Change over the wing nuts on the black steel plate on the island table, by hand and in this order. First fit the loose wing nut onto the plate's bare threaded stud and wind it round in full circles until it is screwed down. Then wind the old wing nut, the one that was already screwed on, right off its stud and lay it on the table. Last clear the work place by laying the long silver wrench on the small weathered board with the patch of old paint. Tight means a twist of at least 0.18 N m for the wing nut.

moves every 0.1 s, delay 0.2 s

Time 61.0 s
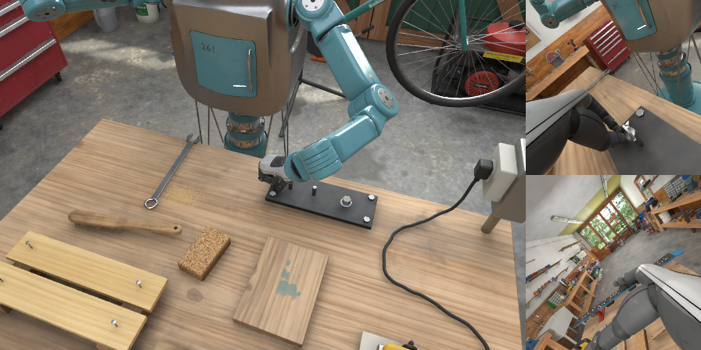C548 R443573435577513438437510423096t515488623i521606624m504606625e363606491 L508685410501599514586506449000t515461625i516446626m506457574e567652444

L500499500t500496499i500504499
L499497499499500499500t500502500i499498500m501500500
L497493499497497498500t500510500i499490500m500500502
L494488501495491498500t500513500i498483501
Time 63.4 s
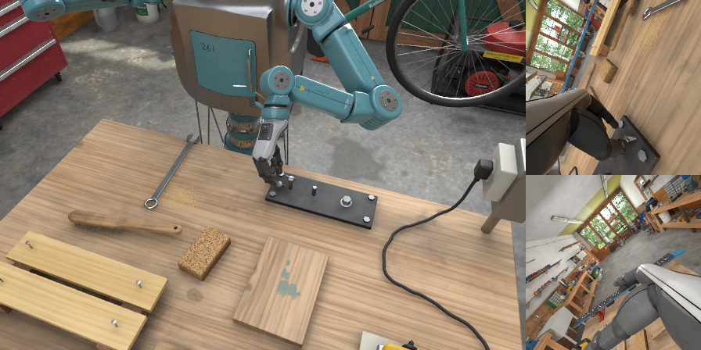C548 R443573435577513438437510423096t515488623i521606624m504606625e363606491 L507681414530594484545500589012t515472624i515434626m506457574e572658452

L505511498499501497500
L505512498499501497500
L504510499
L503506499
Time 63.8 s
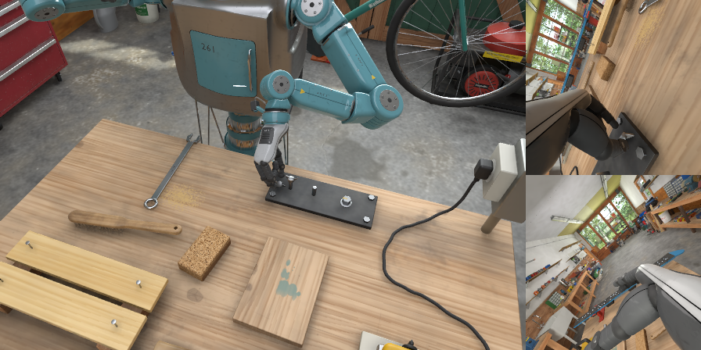C548 R443573435577513438437510423096t515488623i521606624m504606625e363606491 L509684413534593483546500589012t515472624i515434626m506457574e573659453

hold
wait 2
Lt500494500i500506500
hold
Lt500495500i500507500
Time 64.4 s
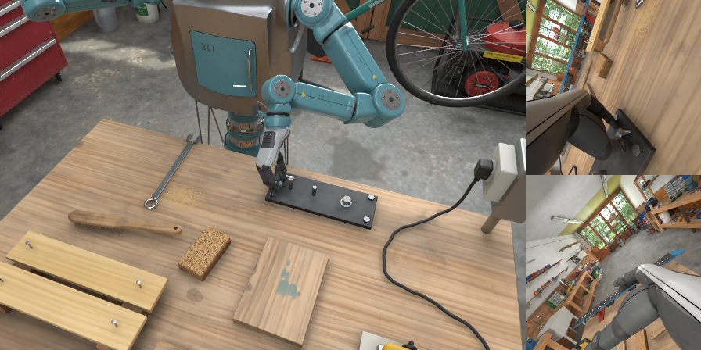C548 R443573435577513438437510423096t515488623i521606624m504606625e363606491 L510686413535592482546500589012t515472624i515434626m506457574e575659455

Lt500495500i501507500
Lt500498499i501504499
L500501500t500494498i501507497m500500498
Lt501492497i501509496m500500497
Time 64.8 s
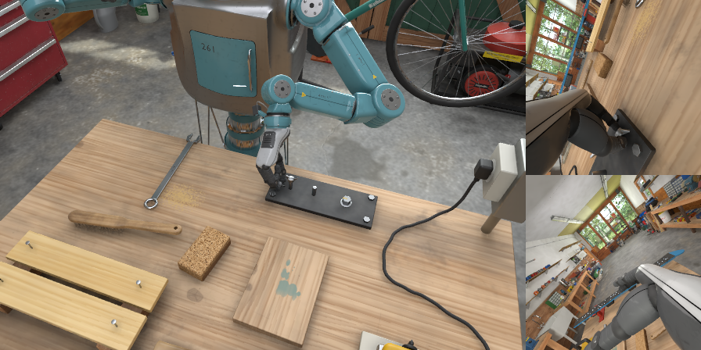C548 R443573435577513438437510423096t515488623i521606624m504606625e363606491 L510686413534592482546500589004t515467625i515439627m506457574e575659455

Li501508497m500500497
Lt501491498i501508498m500500497
Lt501492498m500500497
Lm500500497
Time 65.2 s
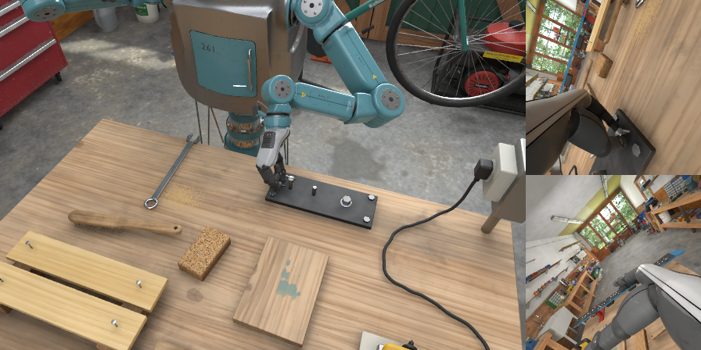C548 R443573435577513438437510423096t515488623i521606624m504606625e363606491 L510686413534592482546500589003t515467624i516441625m506457572e575659455

hold
Lt502493498m500500497
hold
Lm500500497
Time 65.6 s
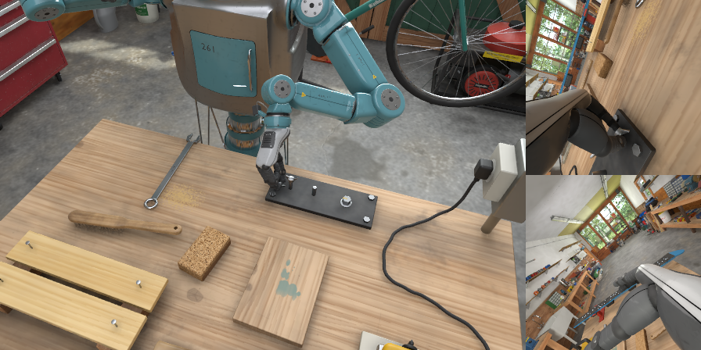C548 R443573435577513438437510423096t515488623i521606624m504606625e363606491 L510686413534592482546500589002t515466624i516441626m506456568e575659455

hold
L500500500m500500497
L500499500
L499497500
L499496500499500500500m500499499
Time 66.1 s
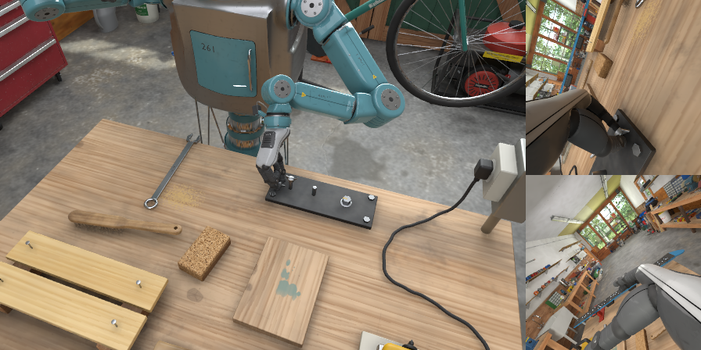C548 R443573435577513438437510423096t515488623i521606624m504606625e363606491 L510686413535592482546500589003t515466624i516441626m506456565e575659455

L498497500
L497498501
L493497500500499500500i500502499
L488497500500497500500t500499500i500499500m500500501
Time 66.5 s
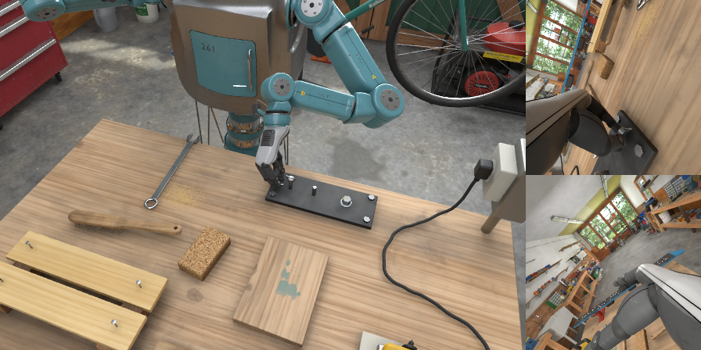C548 R443573435577513438437510423096t515488623i521606624m504606625e363606491 L510684413534592482546500589000t516463623i516445625m506455563e574659454

L484498499500495500500t500501501m500501503
L481499497500493500500t499502501i500499501m500501504
L479500495500490501500
L479502493500489501500t500499500i500503500
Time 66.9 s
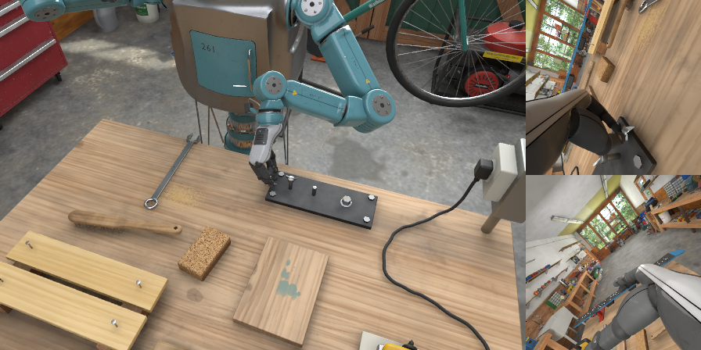C548 R443573435577513438437510423096t515488623i521606624m504606625e363606491 L506683413535592483544500590000t516461623i516446624m506455563e568661451

L484502493500490501500t500497499i500504499
L492501496500495501500t500499501i500501501m500500508
Lt499498501i500502501
hold
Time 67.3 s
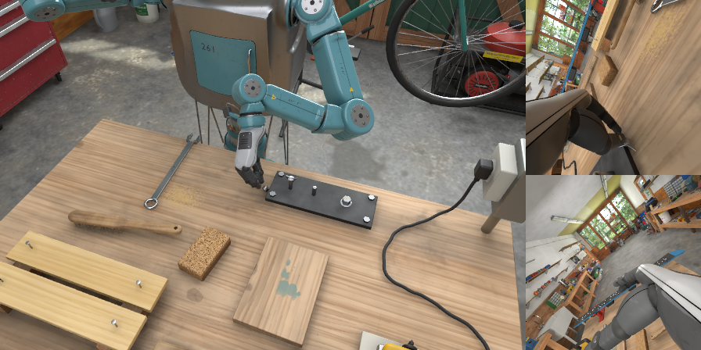C548 R443573435577513438437510423096t515488623i521606624m504606625e364606491 L497684411536593489529500596000t516461623i517447625m506456567e554665447

Lt500499500i500501500
L500499500500503500500t500507500i499492500
L500498500500507500500t500512500i498486500
L501496501500513500500t500516500i498480500
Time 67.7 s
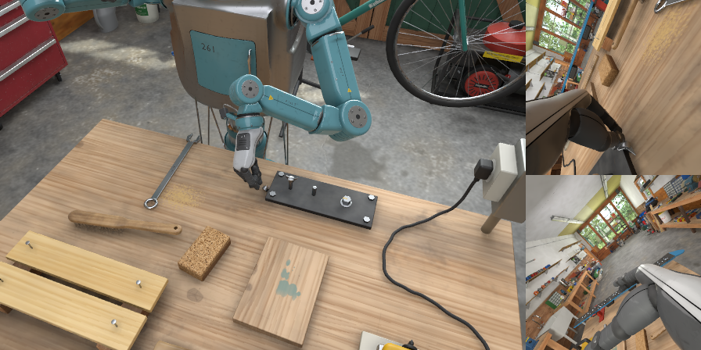C548 R443573435577513438437510423096t515488623i521606624m504606625e363606491 L496684410536593489528501596000t515460625i516447626m506456575e554665447

L502495501501520500500t500513500i499487500
L504496502501525500500i500493499
L506497502501527501500t500503500
L507498501501528501500
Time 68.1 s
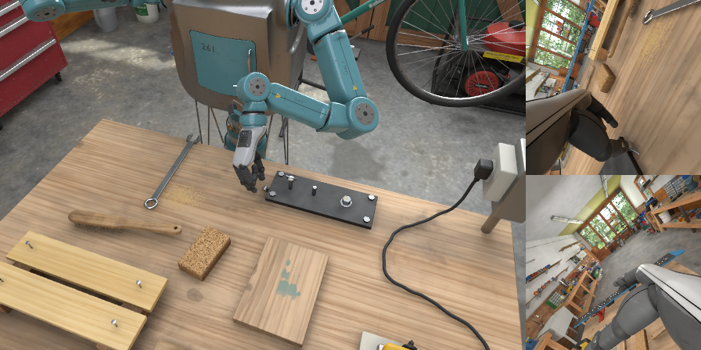C548 R443573435577513438437510423096t515488623i521606624m504606625e363606491 L497682410533593483545500589018t515476625i515429626m506456575e560663448

L507499501501528501500
L507500501501527501500
L507500501502524502500
L505502500501518502500
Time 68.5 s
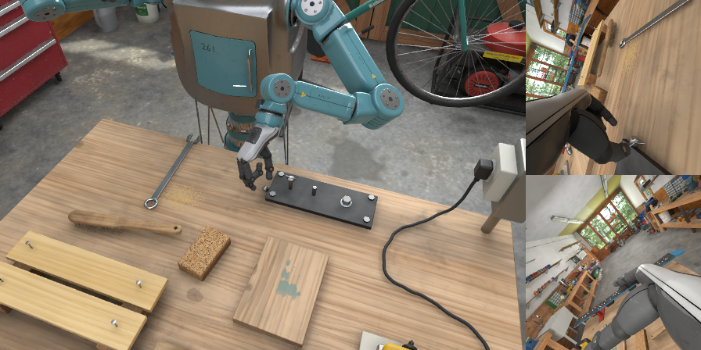C548 R443573435577513438437510423096t515488623i521606624m504606625e363606491 L499681411524593472577499564022t515479625i515428625m506456575e575656452

L503505500501512501500
L502508500
L501509500500502500500
L500508500
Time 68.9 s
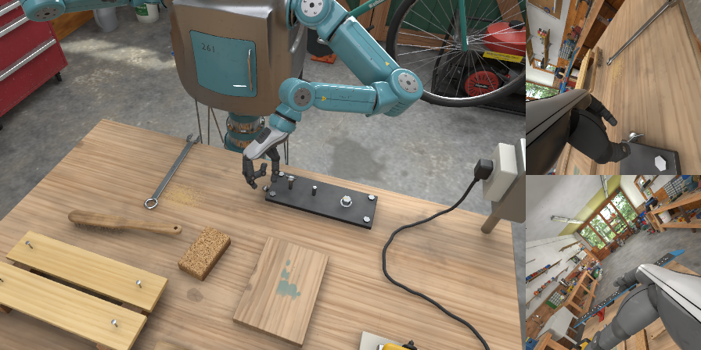C548 R443573435577513438437510423096t515488623i521606624m504606625e363606491 L501682411514594468591500541022t515479625i515428625m506456575e584649456

L500505500
L500503500
L500501500
hold
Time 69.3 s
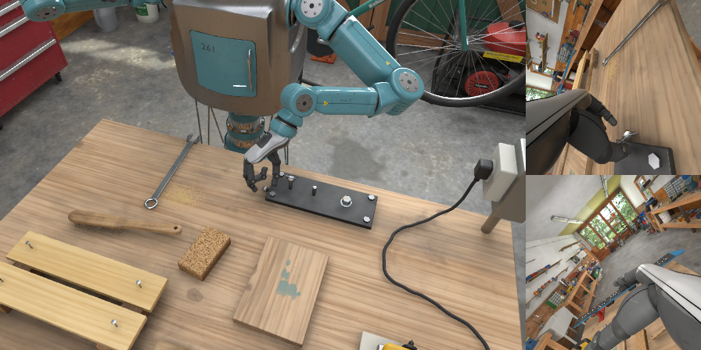C548 R443573435577513438437510423096t515488623i521606624m504606625e363606491 L501685411513594468592500539022t515479625i515428625m506456575e585650457

hold
L497500499
L494500499
L493501498
L493501497
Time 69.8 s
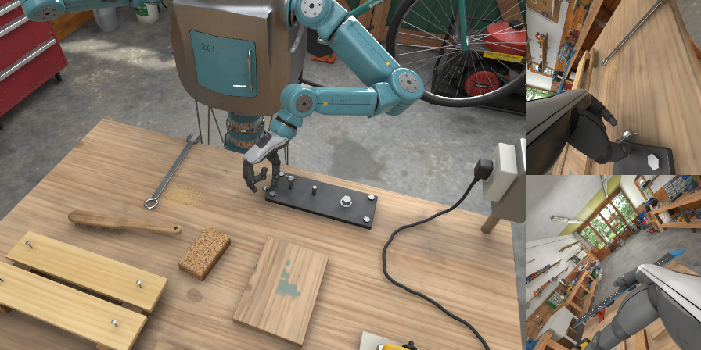C548 R443573435577513438437510423096t515488623i521606624m504606625e363606491 L501686411513594468592500539022t515479625i515428625m506456575e584650457

L494501497
L493501498
L493503498
L494505497
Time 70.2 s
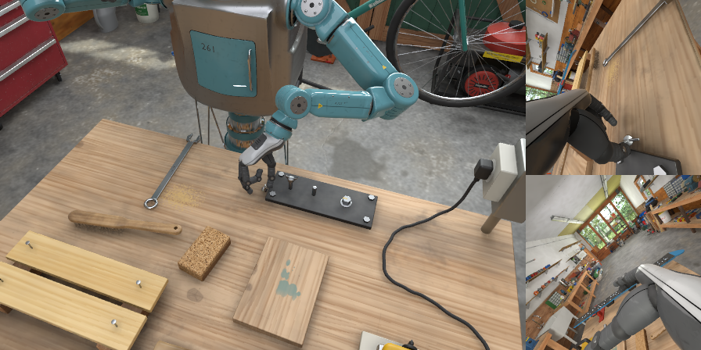C548 R443573435577513438437510423096t515488623i521606624m504606625e363606491 L498686410513594468592500539022t514479625i515428625m506456575e581652456

L495506497
L495505498
L494504498
L494502497
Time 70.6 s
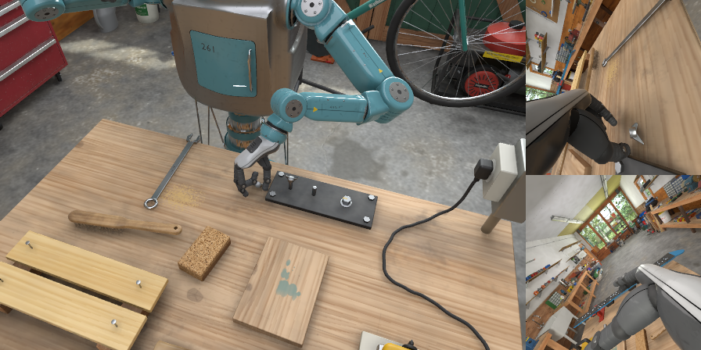C548 R443573435577513438437510423096t515488623i521606624m504606625e363606491 L495687409513594468592500539022t515479625i515428625m506456575e578654454

L494500497
L495500498
hold
L499500500
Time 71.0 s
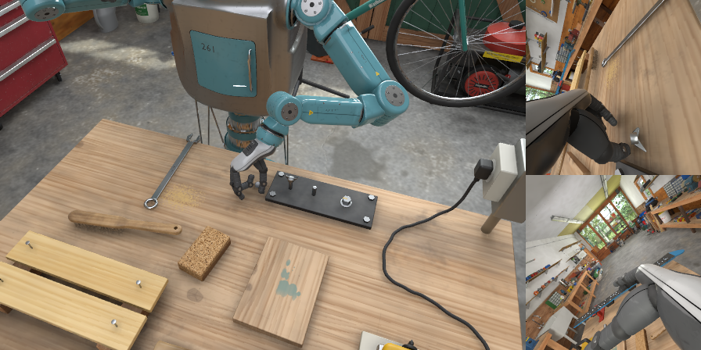C548 R443573435577513438437510423096t515488623i521606624m504606625e363606491 L493689408513594468592500539022t515479625i515428625m506456575e576656453

hold
hold
L500496499501498500500
L501492498503496501500
L502487501503490502500
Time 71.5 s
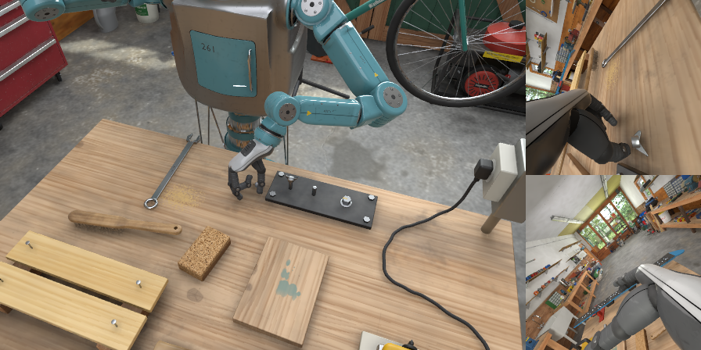C548 R443573435577513438437510423096t515488623i521606624m504606625e363606491 L492689407513594468592500539022t515479625i515428625m506456575e575656453

L504486506503484501500
L506490512502479501500
L507496515501476500500
L506504514500478500500
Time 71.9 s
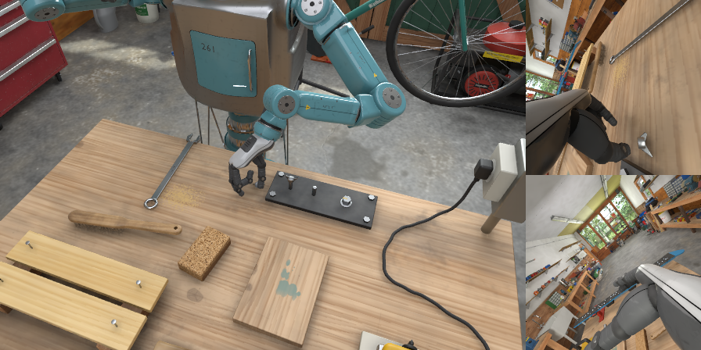C548 R443573435577513438437510423096t515488623i521606624m504606625e363606491 L493684408516595474586500551022t515479625i515428625m506456575e573656452

L505509511500483500500
L503511505500489499500
L501512501500495499500
L500510500e501500501
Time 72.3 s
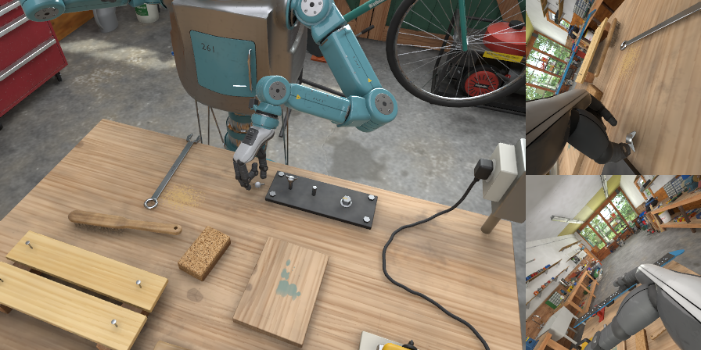C548 R443573435577513438437510423096t515488623i521606624m504606625e363606491 L496685414522596481566500575022t515479625i515428625m506456575e570661453

L499506500
L499502497
L497500494
L496500493500501500500
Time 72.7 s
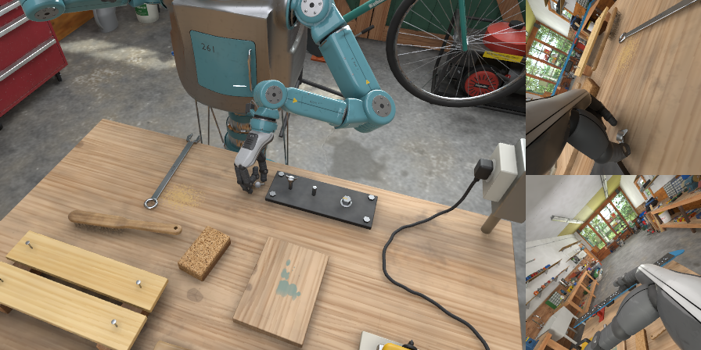C548 R443573435577513438437510423096t515488623i521606624m504606625e363606491 L496689415523596482563500578022t515479625i515428625m506456575e569662453

L495500493500502500500
L494500495500505500500
L492500497500508500500
L490500498500511501500
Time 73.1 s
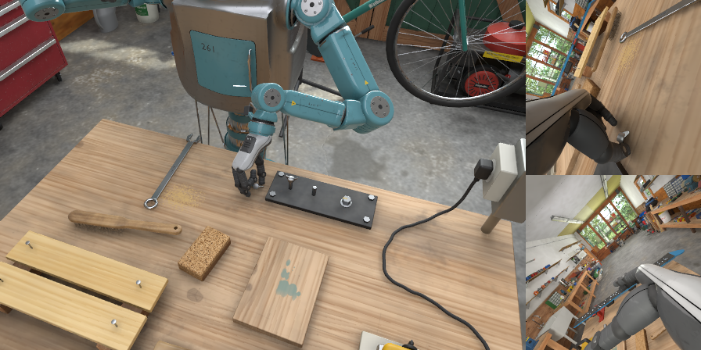C548 R443573435577513438437510423096t515488623i521606624m504606625e363606491 L494689412523595481564499577022t515479625i515428625m506456575e568662452

L489500498500512501500
L489500499500512500500
L490500500500511500500
L494500500500507500500
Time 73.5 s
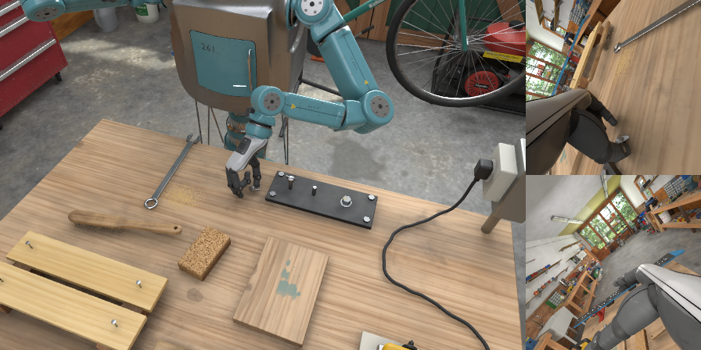C548 R443573435577513438437510423096t515488623i521606624m504606625e363606491 L490689411520596478574500567022t515479625i515428625m506456575e568661451

hold
hold
L500498500
L501495501500499500500
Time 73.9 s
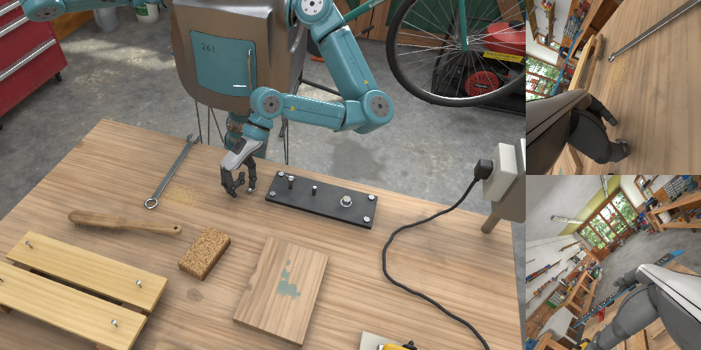C548 R443573435577513438437510423096t515488623i521606624m504606625e363606491 L487689410518596476581500559022t515479625i515428625m506456575e567661451

L501488501500496501500
L502483500501492502500t500497500i500502500
L503481499503484505500t500496499m500500499
L504483498504475509500t501492499i501505500m500500497
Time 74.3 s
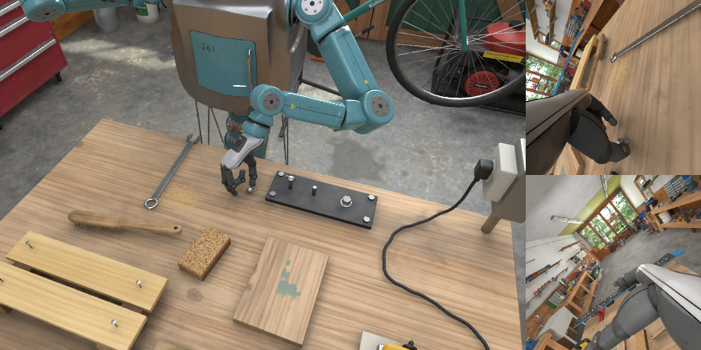C548 R443573435577513438437510423096t515488623i521606624m504606625e363606491 L488686411518596477580500561022t515479625i515428625m506456575e567660450

L506487497506467514500t501500500i500499500m499500500
L508492496508462517500t500497500i500503500m500501500
L509495497509460519500t500502500i499500500m500500501
L509497497507459520500i500501500m500500501
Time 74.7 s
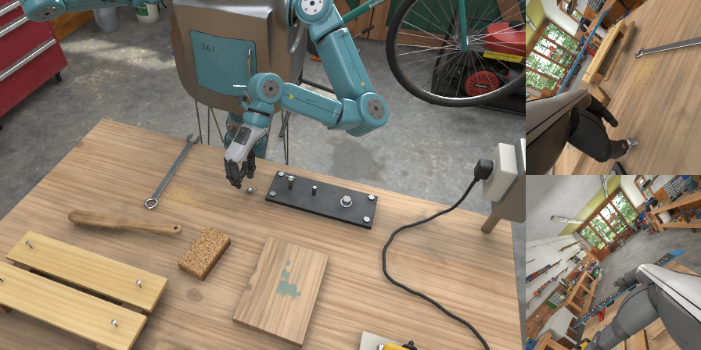C548 R443573435577513438437510423096t515488623i521606624m504606625e363606491 L489679410511599487555505584015t515473624i516431625m506456573e563662449

L507499499504459519500
L505501501501460517500e484517511
L503502502499467513500e485514509
L502502501497474509500
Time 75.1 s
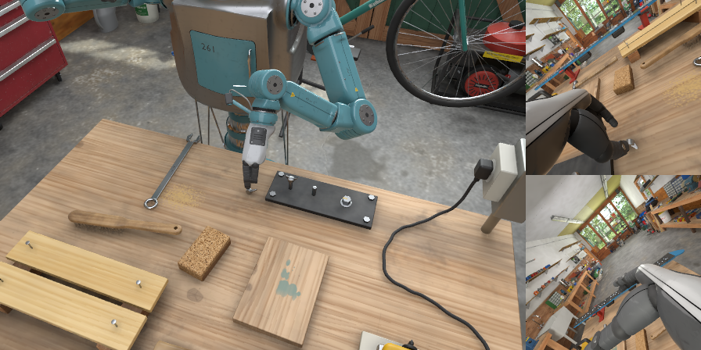C548 R443573435577513438437510423096t515488623i521606624m504606625e363606491 L492678410486599497497503600016t515475624i515431625m506457574e558669454

L499502501497479508500e503490489
L498502502497481507500e522458466
L501503502497478508500e524437455
L502505502498475509500e512433458
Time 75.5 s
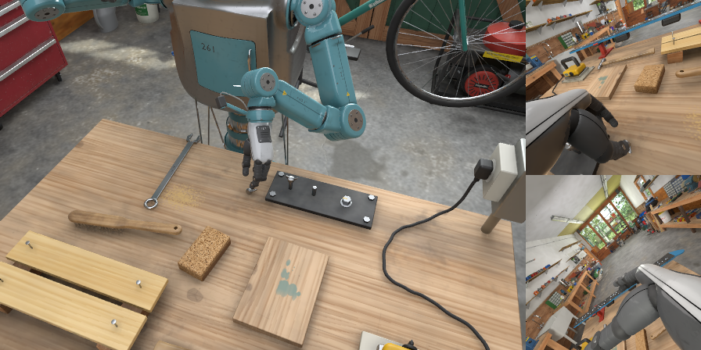C548 R443573435577513438437510423096t515488623i521606624m504606625e363606491 L492679410473595485457501590017t515475624i515431625m506457574e555672454

L503506502498474510500e498439465
L503507501497477509500e493459478
L503510501496482508500e492481489
L501510501496490506500e495494496
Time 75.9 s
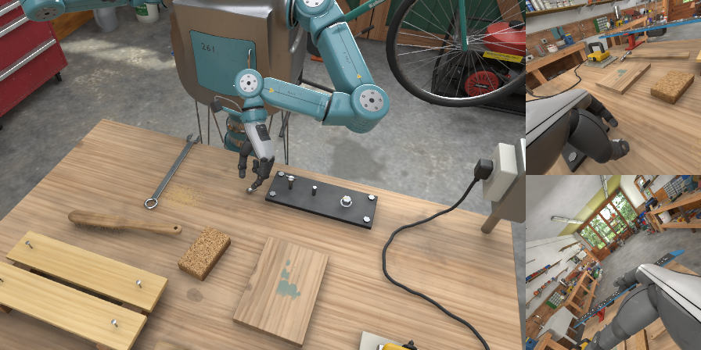C548 R443573435577513438437510423096t515488623i521606624m504606625e363606491 L492680410469590470429499571017t515475624i516431625m506457574e560646438

L500508501498496503500
L499504501
L500502501500500501500
hold
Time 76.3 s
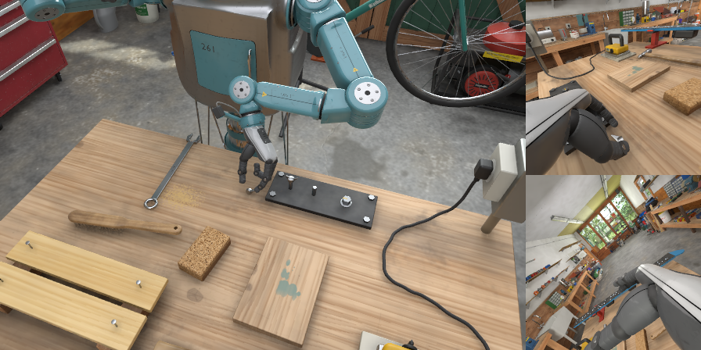C548 R443573435577513438437510423096t515488623i521606624m504606625e363606491 L493684410467586460418496558017t515475624i516431625m506457574e558642435

L500500500500500500500
hold
hold
L500503500
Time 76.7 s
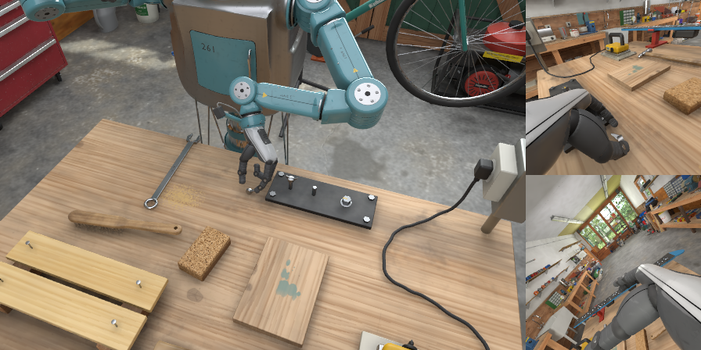C548 R443573435577513438437510423096t515488623i521606624m504606625e363606491 L492684410466585460418495557017t515475624i516431625m506457574e558642435

L500506500
L500509500
L500510500
L500509499
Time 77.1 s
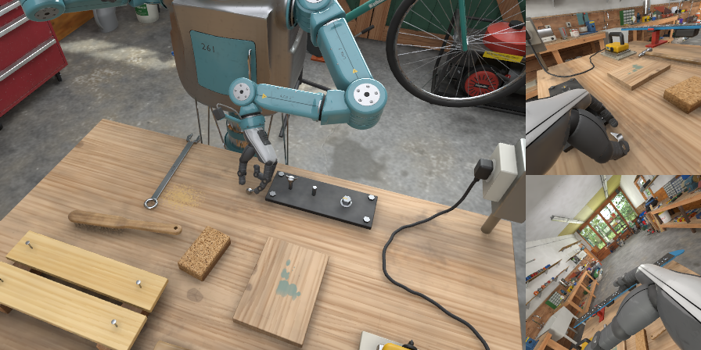C548 R443573435577513438437510423096t515488623i521606624m504606625e363606491 L492685410467585460418495557017t515475624i516431625m506457574e558643435

L500506500
L500503500
hold
Lt500499500i499502500
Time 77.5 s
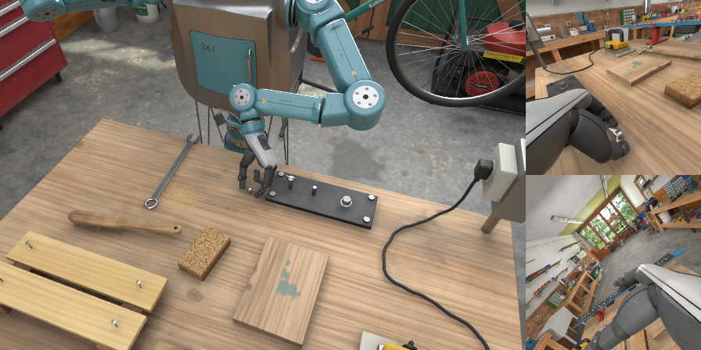C548 R443573435577513438437510423096t515488623i521606624m504606625e363606491 L492689410467585460418495557017t515475624i516431625m506457574e558644436

Lt500496500i500504500
hold
Li500505500
Lt500497500i500504500
Li500505500
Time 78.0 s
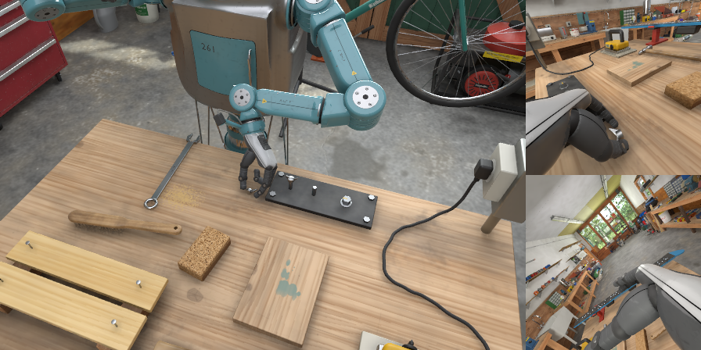C548 R443573435577513438437510423096t515488623i521606624m504606625e363606491 L493689410467585460418495557013t515472624i516433625m506457574e558644436

Lt500497501i500505500
Lt500497501i500506500
Lt500501500i500506500
Lt500497499i500505499m500500499
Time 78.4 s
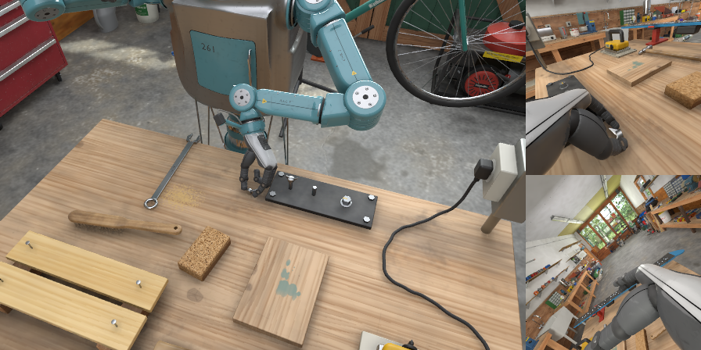C548 R443573435577513438437510423096t515488623i521606624m504606625e363606491 L492689410467585460418495557008t516470624i516436626m506457574e558644436

Lt500492497i501508497m500500497
hold
Lt500490498i501508498m500500497
Lm500500497
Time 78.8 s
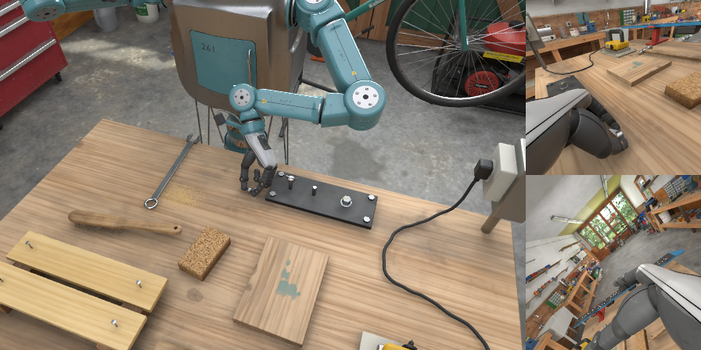C548 R443573435577513438437510423096t515488623i521606624m504606625e363606491 L492689410467585460418495557006t516469624i516440626m506456573e558645436

Lm500500497
Lm500500497
hold
Lm500500497
